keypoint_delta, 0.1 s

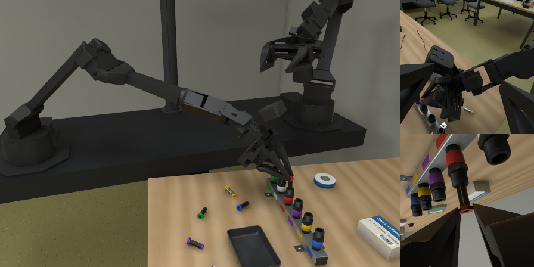R 195 378 601, 70 56 -44, 53 -1 85, 14. L 176 175 737, -59 37 -72, -74 12 66, 66. Camera 1280, 0 42 91, 100 1 0

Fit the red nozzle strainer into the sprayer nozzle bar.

R500500500502501503498501495 L500500500500500500500500500
